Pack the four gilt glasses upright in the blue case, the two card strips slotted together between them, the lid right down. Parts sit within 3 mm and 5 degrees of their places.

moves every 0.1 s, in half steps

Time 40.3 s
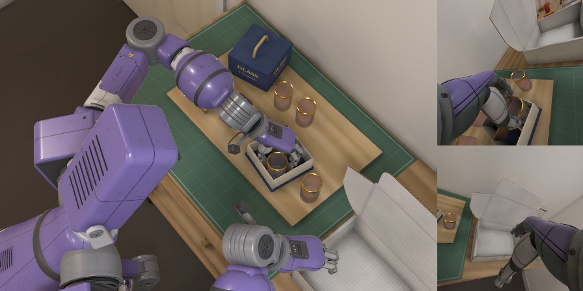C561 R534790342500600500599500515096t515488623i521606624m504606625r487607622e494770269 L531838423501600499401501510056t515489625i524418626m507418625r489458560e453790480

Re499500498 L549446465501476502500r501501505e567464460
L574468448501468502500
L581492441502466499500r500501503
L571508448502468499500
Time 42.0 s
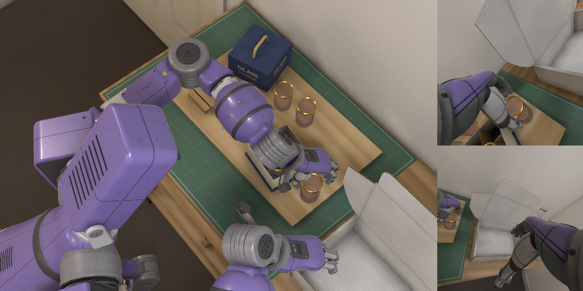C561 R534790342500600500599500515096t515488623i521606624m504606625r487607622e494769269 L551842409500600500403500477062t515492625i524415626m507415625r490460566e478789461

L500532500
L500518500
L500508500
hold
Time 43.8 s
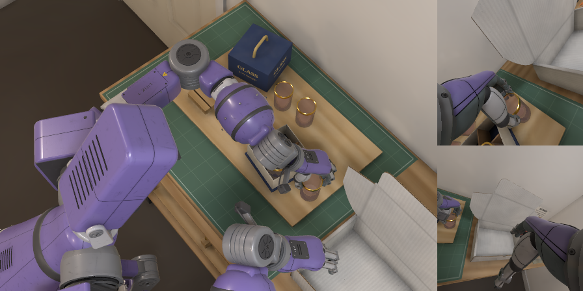C561 R534790342500600500599500515096t515488623i521606624m504606625r487607622e494770269 L551841409501600500403501476044t515484624i524425625m506425625r490459561e478790462

L493420507500502500500e492460506
L481412518500504500500r500499497e477458516
L464420535500508500500e457464536
L445436554500510500500
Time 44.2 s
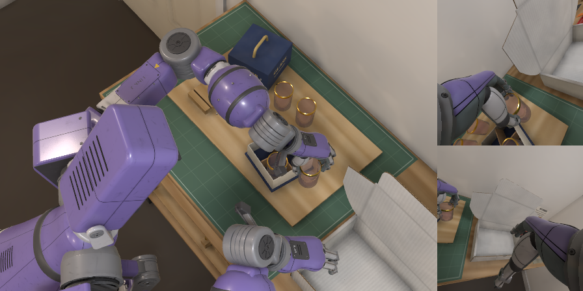C561 R534791342500600500599500515096t515488623i521606624m504606625r487607622e494770269 L547825412501600500402501479044t515484625i524425625m506425625r490459558e473782465

L432456567500510500500t500488498r500499498
L427472573500510503500
L429486570500512503500
L432498567501512502500
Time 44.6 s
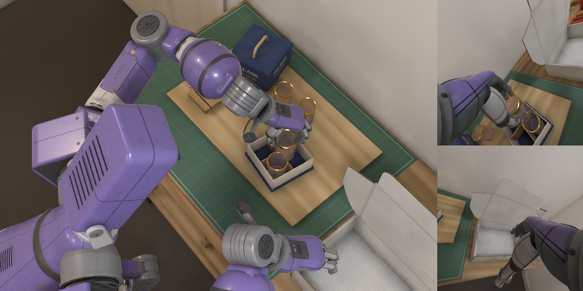C561 R534790342500600500599500515096t515488623i521606624m504606625r487607622e494770269 L533818427501600500401501487044t515484624i524425625m506425625r490458556e456782478

L443514558500510500500
L455532544500508500500
L474544526
L491544511501502502500
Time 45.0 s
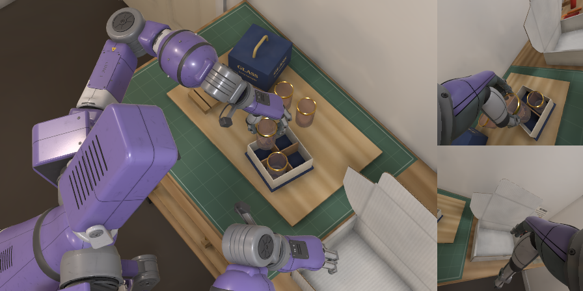C561 R534790342500600500599500515096t515488623i521606624m504606625r487607622e494770269 L523823436501600500400501493044t515484624i524425625m506425625r490458556e442788484

L500536503
L500524500
L500514500
L500504500
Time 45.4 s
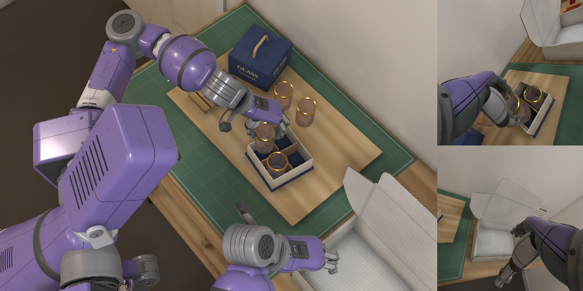C561 R534790342500600500599500515096t515488623i521606624m504606625r487607622e494770269 L523829436500600500400500493044t515484624i524425625m506425625r490458556e441789484

hold
hold
L499504498e497494500
L499510498502502499500
L500526500
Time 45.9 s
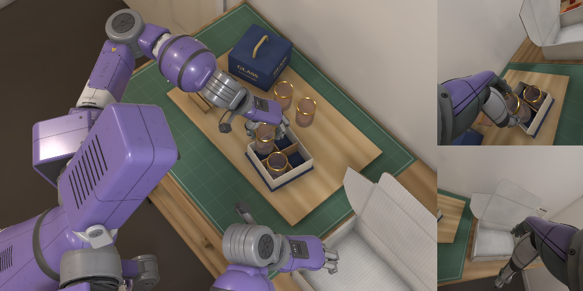C561 R534790342500600500599500515096t515488623i521606624m504606625r487607622e494769269 L523830436501600500400501494044t515484624i524425625m506425625r490458556e441789484

L500542500
L500550500
L500550500
L500540500
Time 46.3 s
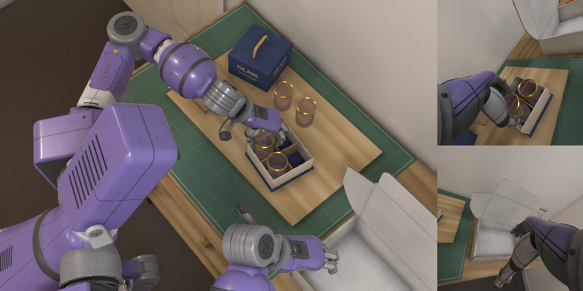C561 R534790342500600500599500515096t515488623i521606624m504606625r487607622e494769269 L523840436501600501400501494044t515484624i524425625m506425625r490458556e441792484

L500528500
L500518500
L500510500
hold
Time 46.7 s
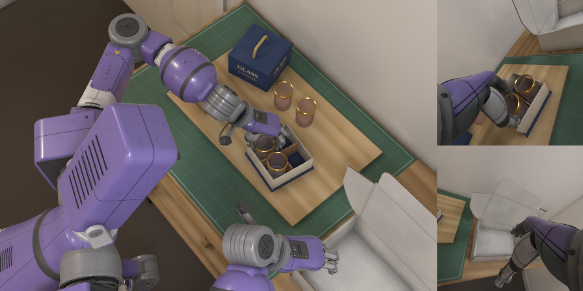C561 R534790342500600500599500515096t515488623i521606624m504606625r487607622e494769269 L523844436501600501400501494044t515484624i524425625m506425625r490458556e441793484

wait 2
L500500500t501494500i499503500m500503500
L500502500t501500500i500501500m500501500
Lt500501500i500499500m500499500
Lt500501500i500498500m500498500
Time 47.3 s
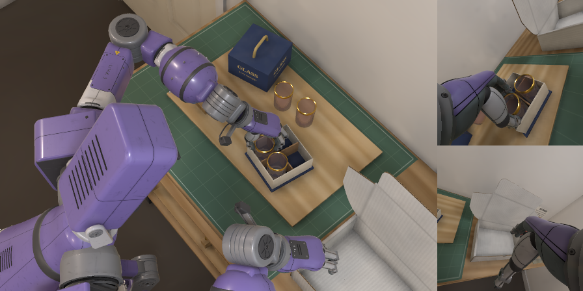C561 R534790342500600500599500515096t515488623i521606624m504606625r487607622e494769269 L523844436501600501400501494048t515486624i524423625m506423626r490458556e441794484

L498500501t500502500i500497500m500497500
L500496500t500503500i500497500m500497500
L500484500t500504500i500495500m500495500r500501504
L501470502t500501500i500497500m500497500r500502506
L502454510t500503500i500495500m500495500r500502506
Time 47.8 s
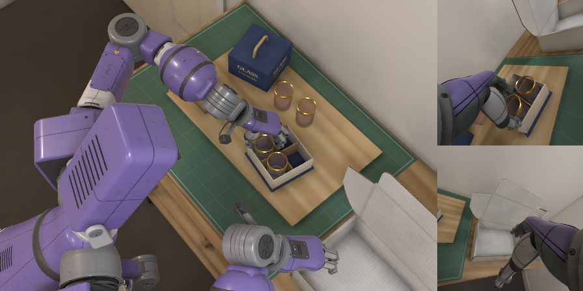C561 R534790342500600500599500515096t515488623i521606624m504606625r487607622e494769269 L523841436501600501400501494056t515489624i524419625m506418626r490459559e440793484

L509444523r500501506
L518456551500502500500
L529470580500504500500
L533484599500506500500r500500501
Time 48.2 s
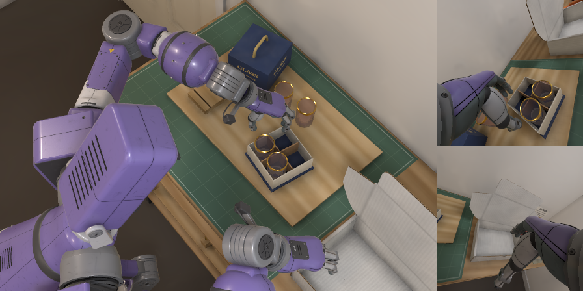C561 R534790342500600500599500515096t515488623i521606624m504606625r487607622e494769269 L526832446501600501400501495061t515491625i524415625m506415626r490460565e438791485

Re500502500 L536490604500506500500e487496502
L535494602500506500500e498496501
L534494596500504500500e507498500
L528502585500504500500e510502498
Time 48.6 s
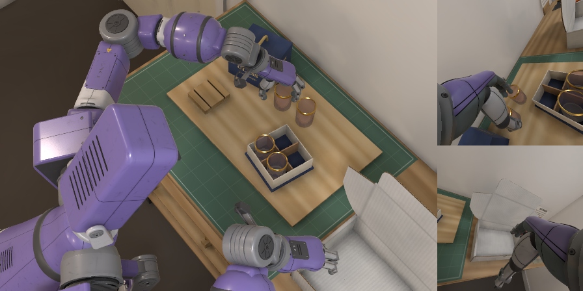C561 R534790342500600500599500515096t515488623i521606624m504606625r487607622e494770269 L534830467500600500400500500061t515491624i524415625m506415626r490460566e437791485

L525510570500504500500e513500498
L518522546
L509530523502502499500
L502530510
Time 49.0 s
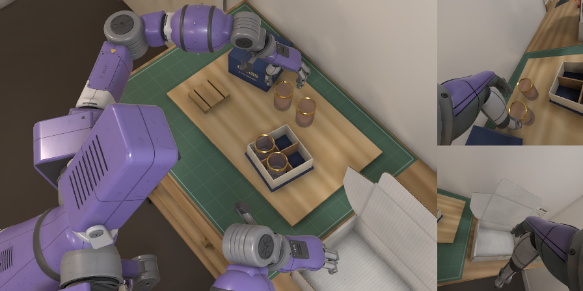C561 R534790342500600500599500515096t515488623i521606624m504606625r487607622e494770269 L537834478500600500400500502061t515491624i524415625m506415626r490460566e439791485

L501520504
L500508500
hold
hold
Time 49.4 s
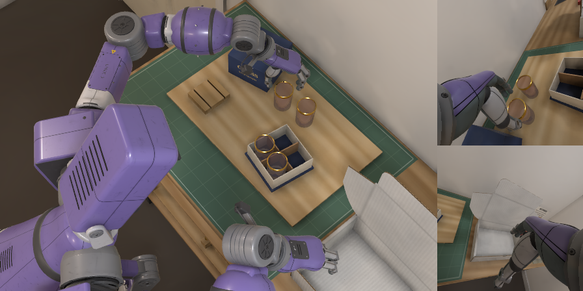C561 R534790342500600500599500515096t515488623i521606624m504606625r487607622e494770269 L537837478501600500400501502061t515491624i524415625m506415626r490460566e439792485

L500510500
L502522499
L502534499
L500538500
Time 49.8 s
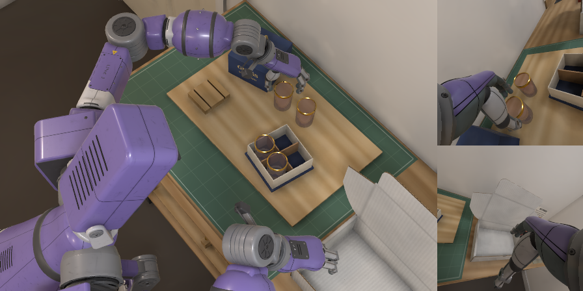C561 R534790342500600500599500515096t515488623i521606624m504606625r487607622e494770269 L538842478501600500400501502061t515491624i524415625m506415626r490460566e439793485

L500532500
L500520500
L500510500
hold
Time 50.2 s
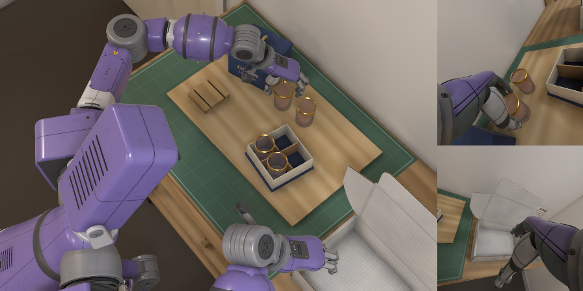C561 R534790342500600500599500515096t515488623i521606624m504606625r487607622e494770269 L538846478501600500400501502061t515491624i524415625m506415626r490460566e439795485

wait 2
Lt500495500i500506500m500506500
Lt500489500i500511500m500511500
Lt500496500i500502500m500502500
Lt500492499i499503500m500503499r500499498
Lt500499500i500502500r500500501
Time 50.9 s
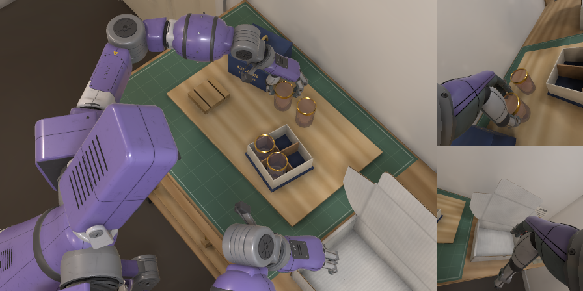C561 R534790342500600500599500515096t515488623i521606624m504606625r487607622e494770269 L538846478501600500400501502048t515484624i524421625m506421625r490460565e439795485

Lt500495499i500505499m500505499r500500499
Lt501492499i500506499m500507499r500500497
Lt501489498r500500497
L500492500t501488498i499506499m500506499r500500497
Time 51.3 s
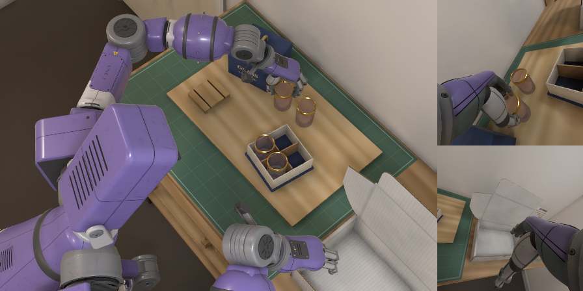C561 R534790342500600500599500515096t515488623i521606624m504606625r487607622e494770269 L538846478501600500400501502045t515484624i524424625m506424625r490460563e439795485

L500478500r500500497
L500458500
L499436498r500500497
L498418484498506501500
